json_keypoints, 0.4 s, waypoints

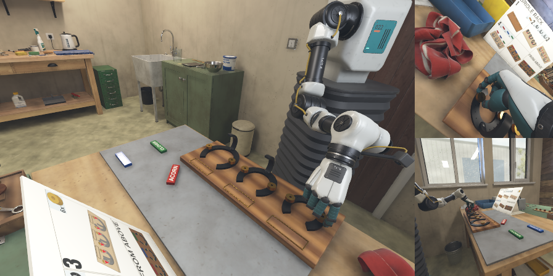R 533 -384 55, 0 0 -100, 72 -70 0, 0, tips 1 37 124, 29 58 126, 7 44 71, -10 42 62, -21 41 56. Base. Camera 828 -712 447, -86 10 -50, 9 99 5
{"arm": {"points": [533.6, -384.1, 175.4, 525.8, -377.2, 55.5, 540.2, -391.2, 55.4], "thumb": [1.4, 36.8, 124.1], "index": [28.7, 58.4, 125.6], "middle": [6.8, 44.5, 70.8], "ring": [-9.7, 41.8, 61.9], "little": [-21.0, 40.5, 56.0]}, "base": [0.0, 0.0, 0.000]}

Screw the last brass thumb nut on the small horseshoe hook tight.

{"arm": {"points": [532.9, -384.0, 175.6, 525.1, -377.1, 55.7, 539.5, -391.0, 55.6], "thumb": [12.1, 39.8, 123.5], "index": [21.4, 52.2, 123.1], "middle": [6.8, 44.4, 70.8], "ring": [-9.8, 41.8, 61.2], "little": [-21.4, 40.6, 55.3]}, "base": [-0.1, 0.1, 0.000]}
